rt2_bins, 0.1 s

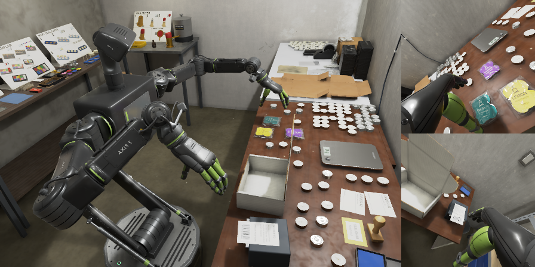R 460 -234 239, 0 0 -100, 100 1 0, 96, tips 15 -12 123, 21 106 124, 4 106 125, -13 107 122, -28 104 102. L 505 515 102, 2 0 -100, -100 -7 -2, 96, tips 15 12 123, 21 -106 124, 4 -106 125, -13 -107 122, -28 -104 102. Base. Camera 724 -755 761, -38 76 -54, 91 40 -8

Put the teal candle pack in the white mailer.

0 128 128 128 128 128 128 0 128 128 128 128 128 128 128 128 128 128 128 128 128 128 128 128 128 115 128 128 128 0 128 128 128 128 128 128 128 128 128 128 128 128 128 128 128 128 128 128
